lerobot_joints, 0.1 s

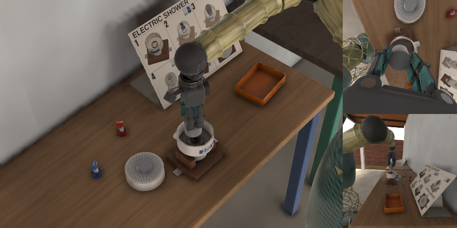R joints 109 20 88 111 -72 -88 -151, 582 113 217, 1 1 -100, 88 -48 0, 49. Torso joints 545. Camera -161 826 1388, 51 -43 -75, -69 -72 -5
{"j1.pos": 108.9, "j2.pos": 20.3, "j3.pos": 87.8, "j4.pos": 110.7, "j5.pos": -72.1, "j6.pos": -87.6, "j7.pos": -151.4, "grip.pos": 44, "t1.pos": 545.4}

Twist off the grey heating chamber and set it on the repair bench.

{"j1.pos": 110.4, "j2.pos": 16.5, "j3.pos": 87.3, "j4.pos": 109.4, "j5.pos": -70.9, "j6.pos": -86.3, "j7.pos": -135.9, "grip.pos": 36, "t1.pos": 545.9}
